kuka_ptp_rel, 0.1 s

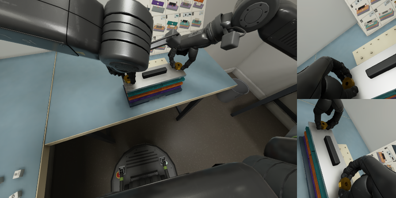R joints 119 68 -88 119 103 -65 2, 459 -209 122, 0 0 -100, 63 77 0, 22, tips 14 26 124, 24 62 125, 7 66 125, -9 40 61, -21 39 55. L joints 139 12 -102 118 -93 89 -62, 424 -4 119, 0 1 -100, -96 -27 0, 20, tips 26 -30 124, 24 -65 125, 4 -64 125, -10 -40 59, -21 -40 53. Torso joints 145. Base. Camera 178 -17 400, 47 -13 -87, -20 -98 4

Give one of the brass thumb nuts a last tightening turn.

R: PTP_REL {A1 0.04, A2 -0.03, A3 0.01, A4 0.07, A5 -0.04, A6 -0.02, A7 0.11}
R: GRIP(7.5)
R: SET_thumb({thumb_x 0.5, thumb_y 1.2, thumb_z 0.3})
L: PTP_REL {A1 0.03, A2 0.07, A3 0.01, A4 0.10, A5 0.00, A6 -0.01, A7 0.04}
L: GRIP(4.5)
